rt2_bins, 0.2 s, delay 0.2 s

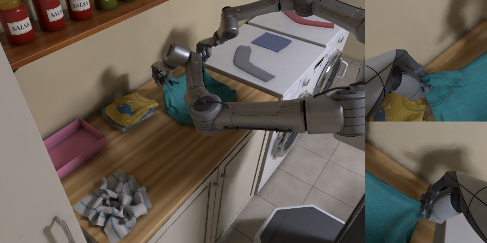R 821 -147 104, 4 5 -100, 100 0 4, 0, tips 19 51 131, 27 61 136, 7 58 135, -11 54 132. L 837 125 121, 4 -4 -100, -99 14 -4, 0, tips 19 -52 131, 22 -64 136, 6 -58 134, -11 -55 131. Base. Camera 47 970 915, 47 -58 -67, -78 -63 0

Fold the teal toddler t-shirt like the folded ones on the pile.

0 128 128 120 128 128 128 255 128 128 128 128 128 128 128 128 128 128 128 128 126 128 122 128 126 128 255 128 128 128 128 128 128 128 128 128 128 128 128 128 128 128
